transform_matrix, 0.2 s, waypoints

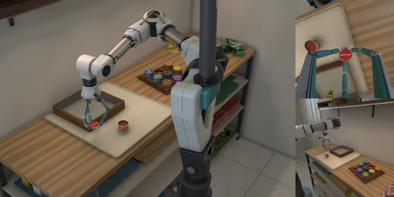R 511 -45 78, -4 4 -100, 86 51 -1, 46, tips 0 -28 198, 27 16 199, -26 15 199. Base. Camera -306 1002 1047, 39 -75 -54, -89 -46 0
matrix: -0.510 0.859 -0.041 0.511 0.859 0.511 0.041 -0.045 0.056 -0.014 -0.998 0.078; gripper: 0.046; thumb: 0.000 -0.028 0.198; index: 0.027 0.016 0.199; middle: -0.026 0.015 0.199
base: 0.000 0.000 0.000

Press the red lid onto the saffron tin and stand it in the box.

matrix: -0.508 0.859 -0.064 0.482 0.858 0.511 0.048 -0.103 0.074 -0.030 -0.997 0.077; gripper: 0.032; thumb: 0.000 -0.014 0.194; index: 0.006 0.004 0.193; middle: -0.004 0.004 0.193
